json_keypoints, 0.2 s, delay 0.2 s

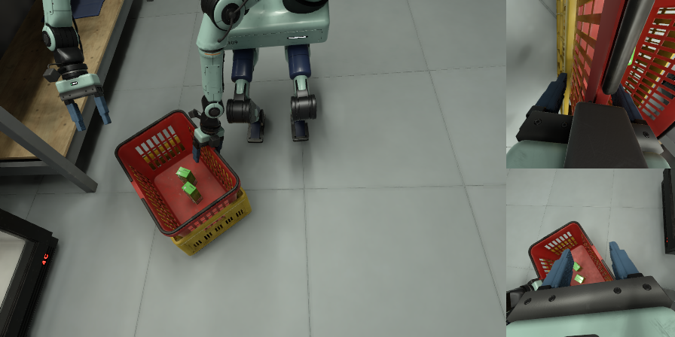R 351 -467 551, 68 18 -71, 26 -97 0, 62. L 256 -248 216, 25 -30 -92, 57 -72 39, 78. Camera 862 75 1191, -48 -13 -87, -4 99 -13
{"right": {"points": [269.6, -488.2, 636.0, 340.9, -427.1, 550.9, 362.0, -506.0, 551.1]}, "left": {"points": [226.1, -212.2, 326.1, 284.0, -283.7, 234.8, 227.9, -212.9, 196.5]}}

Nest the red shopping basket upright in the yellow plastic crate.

{"right": {"points": [269.5, -488.3, 636.1, 340.8, -427.2, 550.9, 361.9, -506.1, 551.2]}, "left": {"points": [222.3, -206.2, 366.6, 279.1, -277.1, 274.1, 222.7, -205.9, 237.0]}}
